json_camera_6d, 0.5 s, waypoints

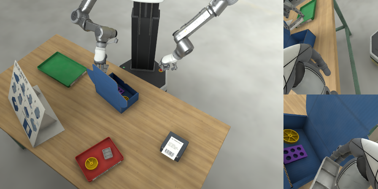R -249 -166 1493, -4 59 81, -19 79 -58, 91, tips 10 -2 134, 26 105 135, 7 106 135, -11 47 60. L 173 -162 1493, 14 61 78, 98 5 -21, 21, tips 15 -25 122, 17 -77 123, 7 -47 80, -11 -44 71. Base. Camera 2052, 4 -59 -81
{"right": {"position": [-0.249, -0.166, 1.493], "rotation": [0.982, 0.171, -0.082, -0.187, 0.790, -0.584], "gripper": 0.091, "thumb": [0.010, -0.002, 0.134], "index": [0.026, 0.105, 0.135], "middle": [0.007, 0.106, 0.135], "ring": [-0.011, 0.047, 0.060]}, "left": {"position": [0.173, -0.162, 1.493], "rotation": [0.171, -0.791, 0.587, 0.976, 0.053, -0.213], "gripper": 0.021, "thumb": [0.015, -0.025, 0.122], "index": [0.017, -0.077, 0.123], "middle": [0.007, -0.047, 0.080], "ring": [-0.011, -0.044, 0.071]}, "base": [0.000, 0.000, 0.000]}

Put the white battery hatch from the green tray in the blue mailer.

{"right": {"position": [-0.213, -0.101, 1.473], "rotation": [0.881, 0.403, -0.247, -0.471, 0.701, -0.536], "gripper": 0.077, "thumb": [0.008, 0.012, 0.135], "index": [0.025, 0.099, 0.136], "middle": [0.007, 0.098, 0.135], "ring": [-0.011, 0.047, 0.060]}, "left": {"position": [0.174, -0.161, 1.493], "rotation": [0.171, -0.792, 0.586, 0.976, 0.053, -0.213], "gripper": 0.021, "thumb": [0.016, -0.024, 0.122], "index": [0.017, -0.077, 0.123], "middle": [0.007, -0.047, 0.079], "ring": [-0.011, -0.044, 0.071]}, "base": [0.000, 0.000, 0.000]}
